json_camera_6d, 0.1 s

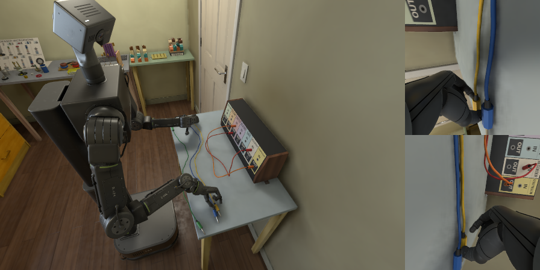R 69 329 867, 45 89 -1, 80 -40 44, 17, tips 12 19 104, 13 61 105, 5 36 63, -8 34 55, -18 33 50. L -75 -97 1334, -31 -1 95, -92 26 -30, 14, tips 13 -21 105, 13 -58 105, 5 -37 62, -8 -34 55, -18 -33 50. Base. Camera 851, 1 -73 -68
{"right": {"position": [0.069, 0.329, 0.867], "rotation": [-0.388, 0.205, 0.899, 0.804, -0.403, 0.438], "gripper": 0.017, "thumb": [0.012, 0.019, 0.104], "index": [0.013, 0.061, 0.105], "middle": [0.005, 0.036, 0.063], "ring": [-0.008, 0.034, 0.055], "little": [-0.018, 0.033, 0.050]}, "left": {"position": [-0.075, -0.097, 1.334], "rotation": [0.247, 0.964, 0.094, -0.918, 0.264, -0.297], "gripper": 0.014, "thumb": [0.013, -0.021, 0.105], "index": [0.013, -0.058, 0.105], "middle": [0.005, -0.037, 0.062], "ring": [-0.008, -0.034, 0.055], "little": [-0.018, -0.033, 0.050]}, "base": [0.000, 0.000, 0.000]}

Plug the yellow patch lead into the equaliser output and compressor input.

{"right": {"position": [0.063, 0.336, 0.869], "rotation": [-0.388, 0.204, 0.899, 0.805, -0.400, 0.438], "gripper": 0.018, "thumb": [0.013, 0.018, 0.104], "index": [0.013, 0.061, 0.105], "middle": [0.005, 0.037, 0.062], "ring": [-0.008, 0.034, 0.055], "little": [-0.018, 0.033, 0.049]}, "left": {"position": [-0.075, -0.097, 1.334], "rotation": [0.247, 0.965, 0.093, -0.918, 0.264, -0.297], "gripper": 0.014, "thumb": [0.013, -0.021, 0.104], "index": [0.013, -0.058, 0.105], "middle": [0.005, -0.037, 0.062], "ring": [-0.008, -0.034, 0.055], "little": [-0.017, -0.033, 0.049]}, "base": [0.000, 0.000, 0.000]}
